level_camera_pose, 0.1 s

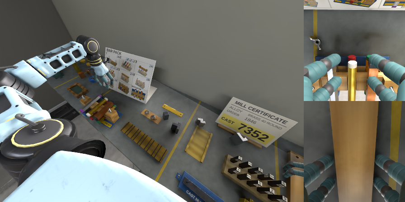R 645 565 27, 0 100 0, -75 0 67, 56, tips 18 -36 131, 19 36 131, -19 36 131, -19 -37 131. L -278 399 474, 0 100 0, 88 0 -48, 38, tips 19 27 131, 19 -26 131, -19 -27 131, -19 27 132. Base. Head 29 50. Camera 580, 0 76 65, 100 0 0
R661641257500600500425500567056t500500500i500500500m500500500r500500500 L430600368500600500588500452038t500500500i500500500m500500500r500500500 B500500500 E500500

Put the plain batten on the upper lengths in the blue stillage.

R661641257500600500425500567043t500510500i500495500m500495500r500511500
